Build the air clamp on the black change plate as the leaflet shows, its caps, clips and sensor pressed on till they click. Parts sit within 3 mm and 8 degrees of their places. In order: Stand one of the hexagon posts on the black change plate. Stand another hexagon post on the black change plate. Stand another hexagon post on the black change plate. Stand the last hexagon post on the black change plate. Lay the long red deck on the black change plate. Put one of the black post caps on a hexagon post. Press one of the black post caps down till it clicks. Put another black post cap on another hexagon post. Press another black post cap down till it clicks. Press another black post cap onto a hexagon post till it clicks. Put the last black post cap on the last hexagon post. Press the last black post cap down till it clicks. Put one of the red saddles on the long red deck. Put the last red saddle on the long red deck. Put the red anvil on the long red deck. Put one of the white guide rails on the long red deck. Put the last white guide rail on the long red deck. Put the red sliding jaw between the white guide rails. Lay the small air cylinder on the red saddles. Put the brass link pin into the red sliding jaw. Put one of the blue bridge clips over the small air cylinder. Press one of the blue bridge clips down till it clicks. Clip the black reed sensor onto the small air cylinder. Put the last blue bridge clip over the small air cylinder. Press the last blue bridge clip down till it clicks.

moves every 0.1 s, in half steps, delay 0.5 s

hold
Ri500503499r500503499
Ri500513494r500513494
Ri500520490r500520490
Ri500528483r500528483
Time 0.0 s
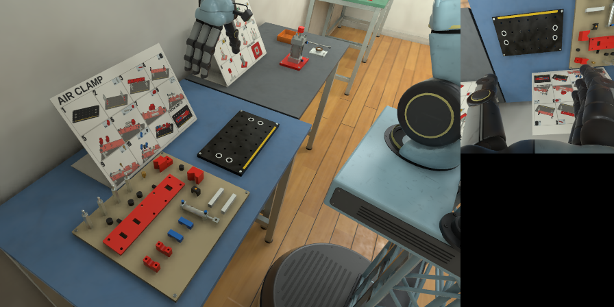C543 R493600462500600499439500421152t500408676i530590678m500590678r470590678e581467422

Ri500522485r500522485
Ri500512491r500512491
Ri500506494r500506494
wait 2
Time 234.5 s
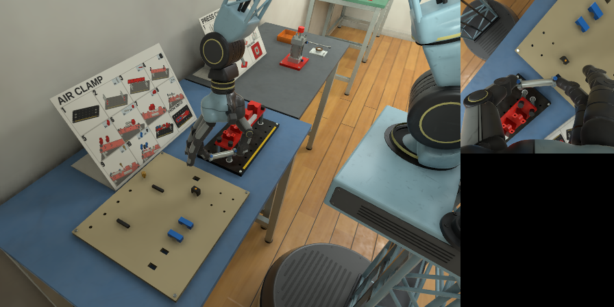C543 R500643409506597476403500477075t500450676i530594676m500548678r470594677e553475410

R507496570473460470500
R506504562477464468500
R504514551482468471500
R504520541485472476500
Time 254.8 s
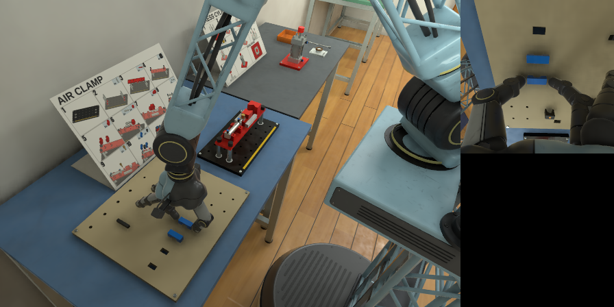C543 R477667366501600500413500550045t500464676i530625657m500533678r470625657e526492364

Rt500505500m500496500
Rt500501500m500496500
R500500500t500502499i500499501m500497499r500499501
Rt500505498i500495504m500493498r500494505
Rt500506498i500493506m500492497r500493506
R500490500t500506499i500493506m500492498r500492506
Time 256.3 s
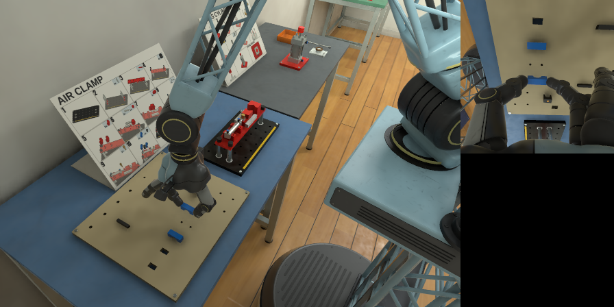C543 R481654375500600500413500550035t500469676i530610669m500528678r470608669e536482370

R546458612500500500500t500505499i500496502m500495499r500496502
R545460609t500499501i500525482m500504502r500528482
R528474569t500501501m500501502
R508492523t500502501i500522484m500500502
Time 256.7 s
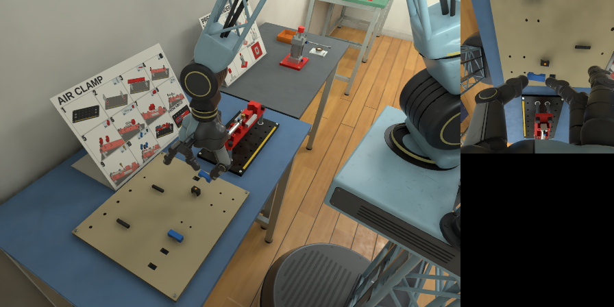C543 R491644400500600500413500550026t500473675i530601674m500522676r470599674e547474384

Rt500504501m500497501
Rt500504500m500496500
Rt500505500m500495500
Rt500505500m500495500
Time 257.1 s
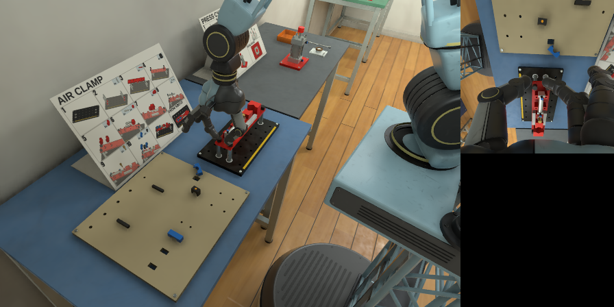C543 R499636420499600499413500550022t500475675i530610668m500521677r470610668e556470393

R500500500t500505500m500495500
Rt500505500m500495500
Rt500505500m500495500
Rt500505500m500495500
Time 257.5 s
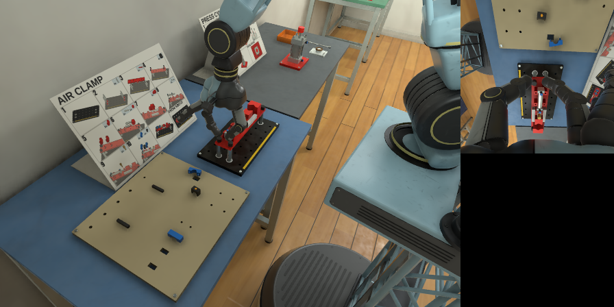C543 R499636421500600499413500550017t500478676i530624657m500519678r470624657e556470394

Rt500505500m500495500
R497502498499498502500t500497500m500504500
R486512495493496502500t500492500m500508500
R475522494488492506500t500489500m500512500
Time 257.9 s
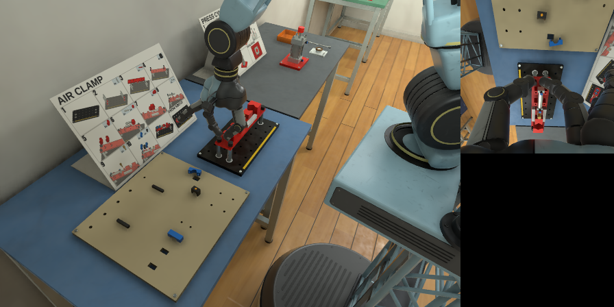C543 R499636421500600500413500550005t500484676i530624657m500513678r470624657e556470394

R463534492483488510500t500488500m500512500e472524551
R457540488480486510500t500488500m500512500e465532566
R449544484477484510500t500487500m500512500e463540582
R448544486474486511500t500488500m500511500
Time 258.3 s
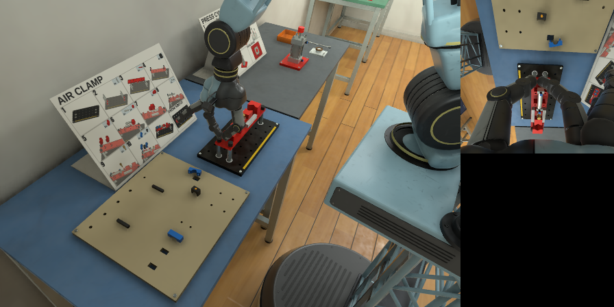C543 R498637420499600499413500549001t500486676i530624657m500511678r470624657e556470394

R456540489477486510500m500508500
R463536490481488508500
R473532492485492506500
R484530495489496504500
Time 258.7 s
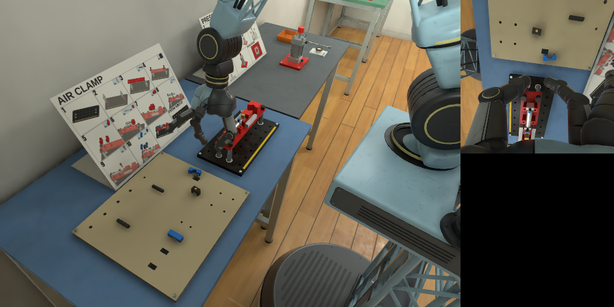C543 R490644417495599486409501541028t500473676i530624657m500525678r470624657e550475404

R493524500493498502500
R497518498
R500510500
R500504500
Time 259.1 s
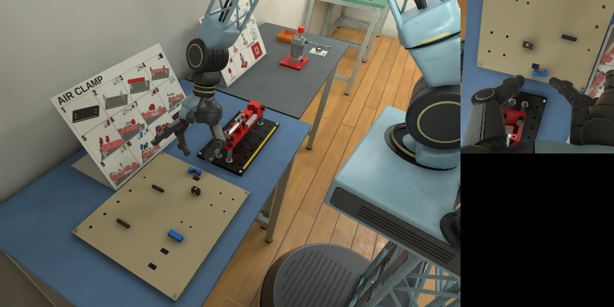C543 R481653414491595471405501531047t500464676i530624657m500535678r470624657e543485421

hold
R500500500
hold
hold
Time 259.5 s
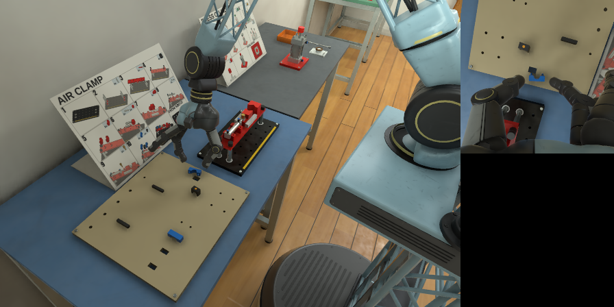C543 R479658414491594467404501530048t500463676i530624657m500535678r470624657e540490428

hold
R500514500t500502500m500498500
R500526497500500503500t500503499i500499501m500495499r500499501
R500532497t500502500i500501500m500498500r500501500
R500528500
R502524501
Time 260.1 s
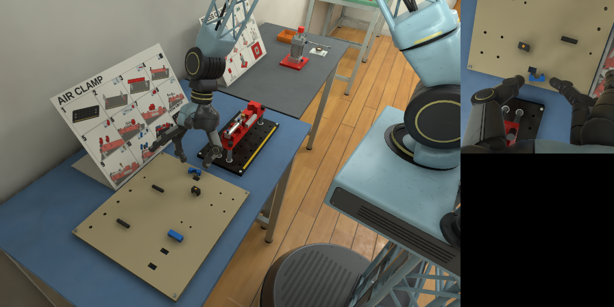C543 R479658414491594467405501530048t500463676i530624657m500535678r470624657e539491428

R500516503500500500500
R502510501
R500506500
R500504500
